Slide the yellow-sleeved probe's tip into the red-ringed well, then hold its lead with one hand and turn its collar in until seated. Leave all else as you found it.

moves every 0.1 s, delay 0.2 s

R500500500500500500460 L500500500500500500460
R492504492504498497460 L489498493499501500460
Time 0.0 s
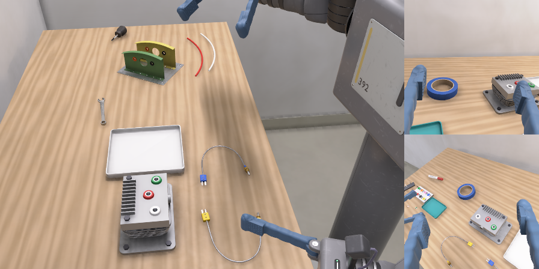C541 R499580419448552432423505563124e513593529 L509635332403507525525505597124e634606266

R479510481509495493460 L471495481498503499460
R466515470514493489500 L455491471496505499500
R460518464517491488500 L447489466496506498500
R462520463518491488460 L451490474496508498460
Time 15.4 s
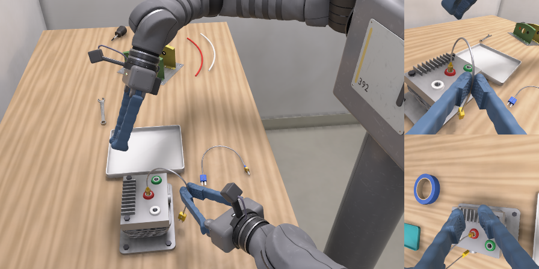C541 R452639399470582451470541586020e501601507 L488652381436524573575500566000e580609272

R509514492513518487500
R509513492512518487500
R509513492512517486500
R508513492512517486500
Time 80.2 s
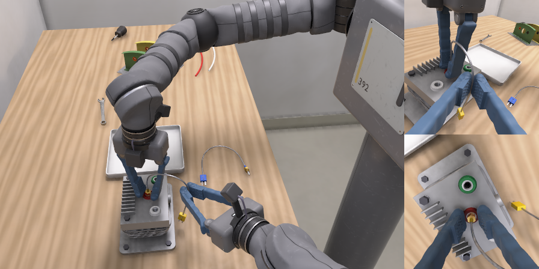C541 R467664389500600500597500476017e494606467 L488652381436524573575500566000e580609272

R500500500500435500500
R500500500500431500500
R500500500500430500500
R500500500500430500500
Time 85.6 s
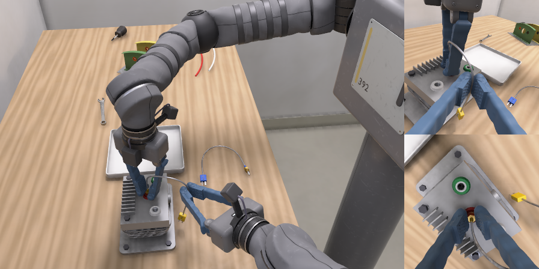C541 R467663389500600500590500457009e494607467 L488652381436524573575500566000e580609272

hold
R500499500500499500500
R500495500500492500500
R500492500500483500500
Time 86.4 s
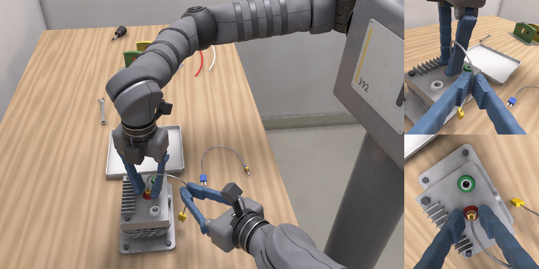C541 R467662389500600500598500478021e494604467 L488652381436524573575500566000e580609272

R500499500500438500500
R499497501501440500500
R493482503501453500500 L500502500
R486465505501469501500 L499505500
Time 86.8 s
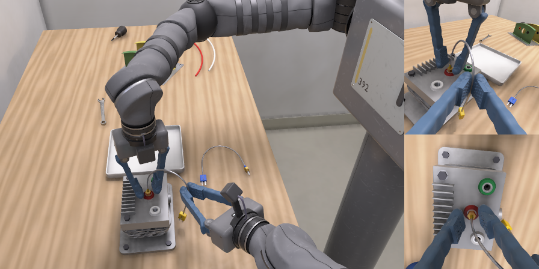C541 R467661389500600500590500544021e493599468 L488652381436524573575500566000e580609272

R484450507502483502500 L499507501499500499500
R484445508503492504500 L499508501
R485447509502496507500 L498507501
R483452512499499509500 L498508500
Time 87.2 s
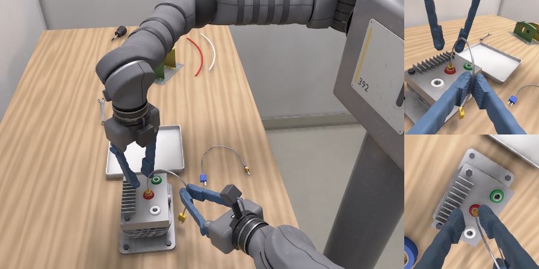C541 R463651390498600501569500573021e493590468 L488654381436525573575500566000e580610273

R477460517494499511500e502486528 L498508500
R471468522490500513500 L499508501
R466474526487500514500 L500506501500500499500
R464477528485499515500
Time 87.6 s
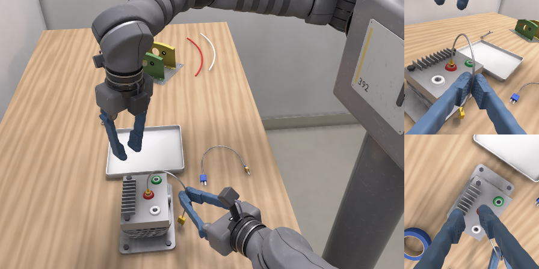C541 R457635394488599499567509574021e494580471 L487656381436525573575500566000e579611273

R463478528485499516500
R465479527485499515500
R475485520489500511500
R486492512
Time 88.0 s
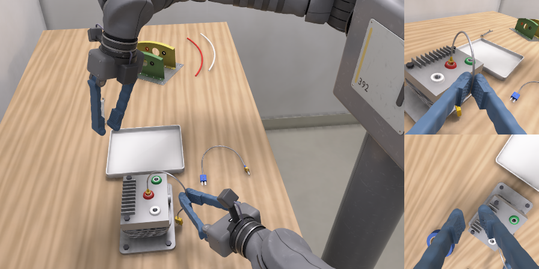C541 R445628403472594483563532571021e495582487 L487657381436526573575500566000e579612273

hold
hold
hold
hold
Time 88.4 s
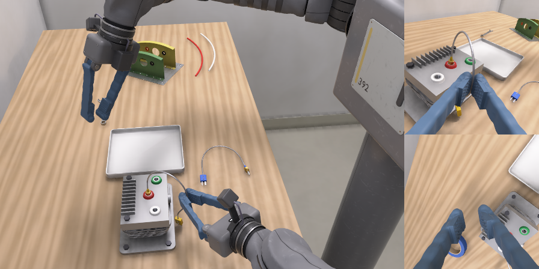C541 R440625407465591476560541569021e497585496 L487657381436526573575500566000e579612273

L500500500500500500540
L500500500500500500540
L500500500500500500540
L500500500500500500540
L500500500500500500535
hold
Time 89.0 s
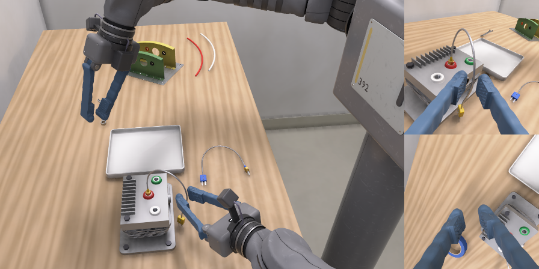C541 R440625407465591476560541569021e497585496 L487657381436526573575500566027e579612273

hold
hold
hold
hold
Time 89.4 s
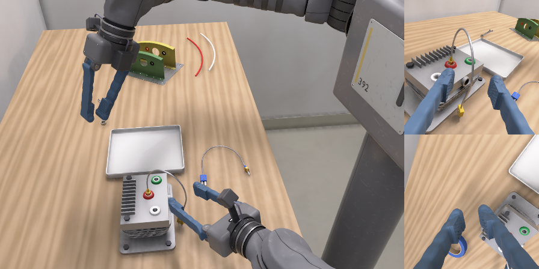C541 R440625407465591476560541569021e497585496 L487657381436526573575500566049e579612273

L504496491499500499500
L513488474497500498500
L517481461494500495500
L515477456492500493500
L509475459490500491500
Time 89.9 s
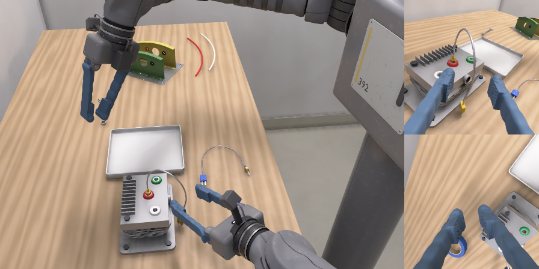C541 R440625407465591476560541568021e497585496 L489656377437528572575500566049e581610272

L504474460489500490500
L502472459488500490500
L500472458488500489500e513430505
L499478467490500491500e511449505
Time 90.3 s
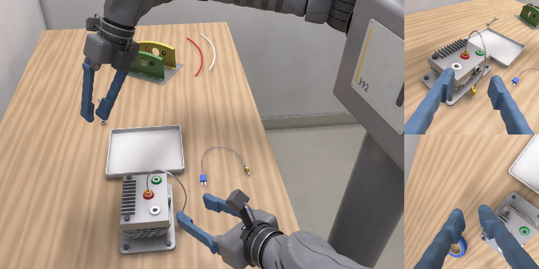C541 R440625407465591476560541568021e497585496 L493648364440541569575500566049e587589268

L499488479
L499496491
L500499497498500499500
hold
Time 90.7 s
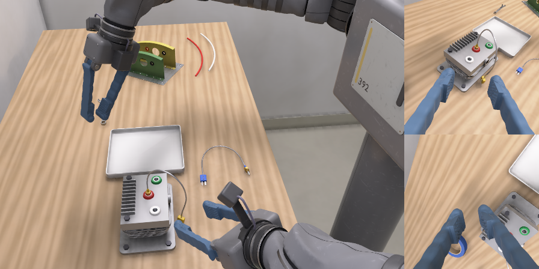C541 R440625407465591476560541569021e497585496 L493641354444552564575500566049e591572269

L500500500
hold
hold
hold
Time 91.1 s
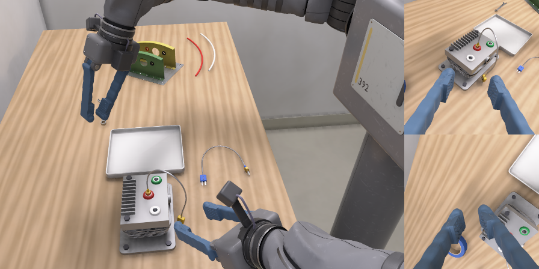C541 R440625407465591476560541569021e497585496 L493641354444553564575500566049e591570269

hold
hold
hold
hold
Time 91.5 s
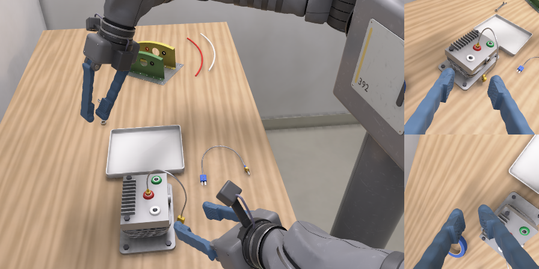C541 R440625407465591476560541569021e497585496 L493641354444553564575500566049e591570269

hold
hold
hold
hold
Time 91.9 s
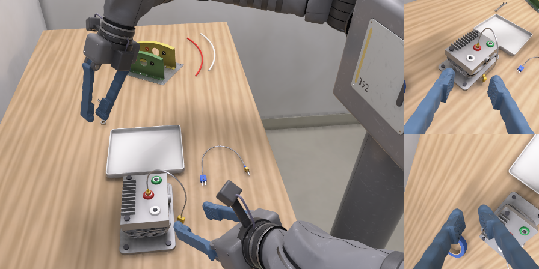C541 R440625407465591476560541569021e497585496 L493641354444553564575500566049e591570269

done
